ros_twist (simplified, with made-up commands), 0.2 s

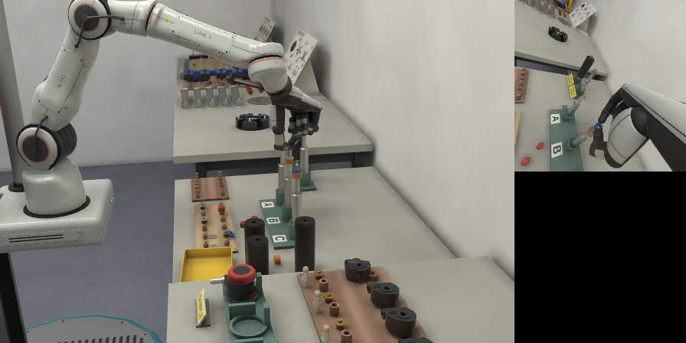R 685 -40 216, 2 3 -100, 66 75 3, 6, tips 25 46 155, 25 82 158, 9 64 89, -14 61 79, -31 59 72. Base. Camera 425 -1483 701, 11 93 -35, 99 -13 -3

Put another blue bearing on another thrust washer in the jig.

twist: {linear: {x: 0.000, y: -0.001, z: -0.010}, angular: {x: 0.00, y: 0.00, z: 0.00}}
gripper: {position: 0.000}
thumb: {thumb_x: 0.000, thumb_y: 0.000, thumb_z: 0.000}
index: {index_x: 0.000, index_y: 0.000, index_z: 0.000}
middle: {middle_x: 0.000, middle_y: 0.000, middle_z: 0.000}
ring: {ring_x: 0.000, ring_y: 0.000, ring_z: 0.000}
little: {little_x: 0.000, little_y: 0.000, little_z: 0.000}
cmd_vel: {linear: {x: 0.000, y: 0.000}, angular: {z: 0.00}}
